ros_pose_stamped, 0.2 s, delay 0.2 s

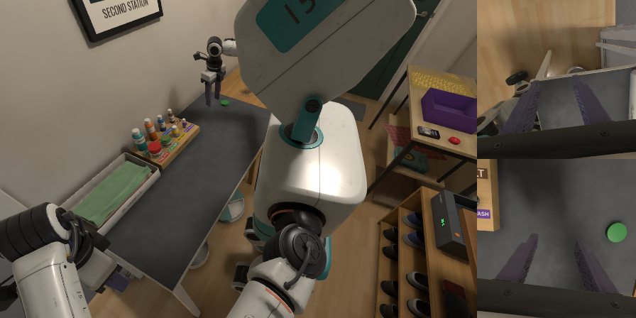R 450 -479 111, 8 -2 -100, -30 -95 0, 61. L 413 342 179, 0 0 -100, 97 -23 1, 52. Base. Camera 137 394 728, 12 -65 -75, -97 -24 5
right_pose: {position: {x: 0.4503, y: -0.4789, z: 0.1105}, orientation: {x: 0.987, y: -0.153, z: 0.043, w: 0.006}}
right_gripper: {position: 0.0606}
left_pose: {position: {x: 0.4130, y: 0.3424, z: 0.1793}, orientation: {x: 0.784, y: 0.621, z: 0.001, w: 0.003}}
left_gripper: {position: 0.0519}
base: {forward: 0.0000, left: 0.0000, turn_left: 0.000}

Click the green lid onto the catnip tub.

right_pose: {position: {x: 0.4377, y: -0.5487, z: 0.0938}, orientation: {x: 0.985, y: -0.169, z: 0.043, w: 0.009}}
left_pose: {position: {x: 0.4131, y: 0.3425, z: 0.1793}, orientation: {x: 0.784, y: 0.621, z: 0.001, w: 0.003}}
